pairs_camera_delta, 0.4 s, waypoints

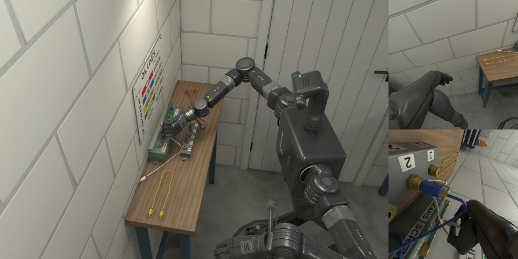R -159 6 1727, -92 15 37, -19 65 -73, 2, tips 17 35 106, 18 57 108, 6 46 62, -10 43 55, -22 42 50. L 130 368 1125, -3 45 89, 100 -5 6, 96, tips 15 12 123, 21 -106 124, 4 -106 125, -13 -107 122, -28 -104 102. Base. Camera 1296, 0 -73 -69

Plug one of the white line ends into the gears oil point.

R: position x=-1 y=+0 z=+2 grip=-2 thumb thumb_x=+2 thumb_y=+9 thumb_z=-4 index index_x=+2 index_y=-8 index_z=-4 middle middle_x=+0 middle_y=+0 middle_z=+1 ring ring_x=+0 ring_y=+0 ring_z=+0 little little_x=+0 little_y=+0 little_z=+0 | L: position x=+0 y=+0 z=+0 rotation rx=+0.0 ry=+0.0 rz=+0.0 | base forward=+0 left=+0 turn_left=+0.0
